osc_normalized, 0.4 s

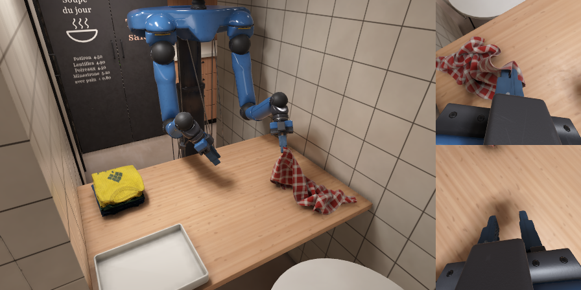R 512 -153 158, 32 51 -80, 87 -49 3, 36. L 644 104 205, 61 -25 -75, -59 -78 -21, 2. Base. Camera 1381 -620 829, -75 41 -52, 47 88 1

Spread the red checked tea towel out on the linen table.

[-0.002, -0.003, -0.002, 0.016, -0.008, 0.002, 0.23, -0.007, -0.003, 0.015, 0.026, -0.005, -0.007, 1.00, 0.000, 0.000, 0.000]
